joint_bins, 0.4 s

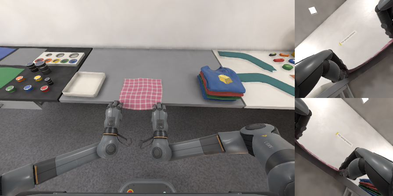R joints 42 40 -101 102 -63 -100 121, 488 -46 790, 93 -3 -37, 37 -1 93, 0, tips 15 40 124, 24 50 125, 6 51 125, -13 48 121. L joints 8 54 -62 105 -89 -67 129, 503 144 788, 93 -4 -37, -37 2 -93, 0, tips 16 -39 124, 24 -50 125, 6 -49 125, -13 -48 121. Torso joints 543. Base. Head 0 50. Camera 127 0 1293, 64 0 -77, 0 -100 0

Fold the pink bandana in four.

128 129 128 130 129 128 127 0 128 131 125 128 126 127 128 127 128 128 128 128 128 129 128 130 129 129 127 0 129 124 125 128 130 127 128 129 127 128 128 128 128 128 128 128 128 128
